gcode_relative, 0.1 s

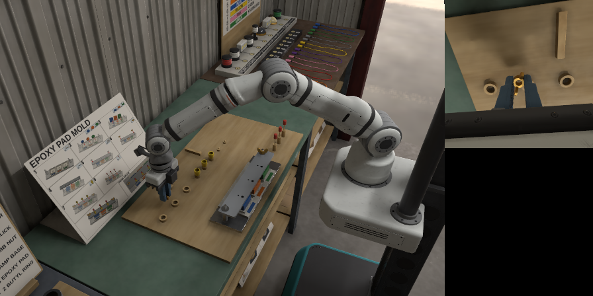R 633 355 57, -1 0 -100, -8 -100 0, 15. Base. Camera 96 1122 986, 31 -71 -63, -92 -40 0

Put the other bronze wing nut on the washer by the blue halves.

G91 G1 X-14.7 Y-0.5 Z13.9 A0.0 B0.0 C0.0 S9.6
